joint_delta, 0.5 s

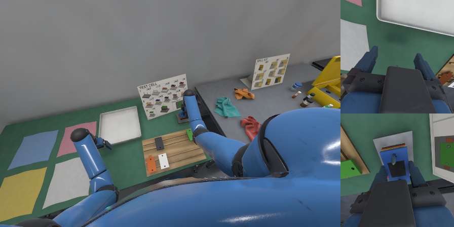R joints 10 28 67 0 -95 -96, 596 -311 874, 0 0 -100, 100 -8 0, 55. L joints 17 9 102 0 -111 -18, 465 336 907, 0 0 -100, -1 -100 0, 94. Torso joints 741. Base. Head -17 54. Camera 100 -22 1657, 55 -17 -81, -30 -95 0

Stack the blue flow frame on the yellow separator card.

R500499489500513500521 B500500500 E500500
